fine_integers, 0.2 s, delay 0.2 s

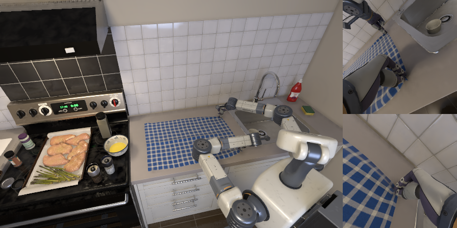R 743 -327 928, 0 -2 -100, 95 -31 0, 0, tips 14 39 126, 24 49 125, 7 52 127, -9 40 59, -21 40 53. L 411 -206 928, 0 0 -100, -93 38 0, 0, tips 14 -38 125, 24 -50 126, 7 -51 126, -10 -40 61, -21 -40 55. Base. Camera -58 597 1878, 68 -39 -62, -51 -86 -2
74338,-32732,92816,25298,18438,-219,0,1412,3861,12617,2421,4940,12540,738,5166,12689,-944,3979,5921,-2088,3956,5330,41131,-20567,92829,-17538,26061,-7,0,1433,-3762,12533,2372,-4964,12553,664,-5114,12594,-963,-3995,6122,-2067,-4017,5496,0,0,0

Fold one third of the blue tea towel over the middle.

74795,-30649,97433,20808,22002,-1365,0,1607,5650,12114,2223,4147,12243,597,4306,12292,-1039,4144,5674,-2088,4056,5130,42267,-18768,97515,-12456,28829,3,0,1645,-5214,12043,2195,-4380,12359,607,-4547,12270,-963,-3995,5822,-2074,-4018,5242,1,-4,-1
